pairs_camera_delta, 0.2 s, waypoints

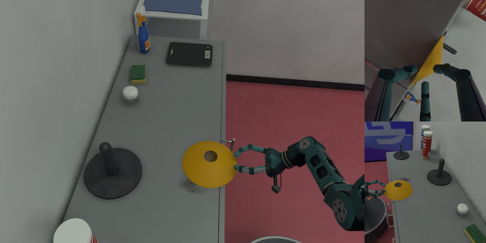R 198 147 1018, -97 6 24, -22 -64 -73, 40, tips 0 -28 153, 24 14 152, -24 14 152. Camera 891, 1 -64 -77

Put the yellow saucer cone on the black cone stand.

position x=-29 y=-5 z=+0 rotation rx=+0.0 ry=-1.4 rz=+1.1 grip=-5 thumb thumb_x=+0 thumb_y=+4 thumb_z=+0 index index_x=-3 index_y=-2 index_z=+0 middle middle_x=+3 middle_y=-1 middle_z=+0
